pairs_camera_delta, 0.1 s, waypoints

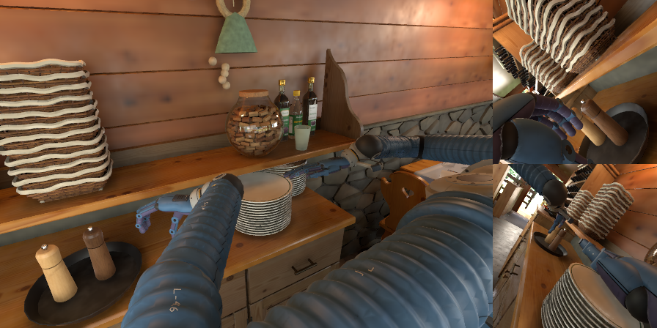R 250 104 831, -36 91 18, -93 -34 -13, 31, tips 62 120 84, 27 161 111, 4 173 117, -18 163 112. L -235 186 664, -47 80 36, 88 45 15, 70, tips 15 1 143, 23 -84 142, 6 -84 142, -10 -84 138. Camera 1558, -4 -92 -39

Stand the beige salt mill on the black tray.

R: position x=+0 y=+0 z=+0 rotation rx=+0.3 ry=-0.1 rz=+0.1 grip=-1 thumb thumb_x=+0 thumb_y=+0 thumb_z=+0 index index_x=+0 index_y=+0 index_z=+0 middle middle_x=+0 middle_y=+0 middle_z=+1 ring ring_x=+0 ring_y=+0 ring_z=+1 | L: position x=+8 y=-8 z=-6 rotation rx=-0.1 ry=-0.2 rz=-0.6 grip=+1 thumb thumb_x=+0 thumb_y=+0 thumb_z=+0 index index_x=+0 index_y=+0 index_z=+0 middle middle_x=+0 middle_y=+0 middle_z=+0 ring ring_x=+0 ring_y=+0 ring_z=+0
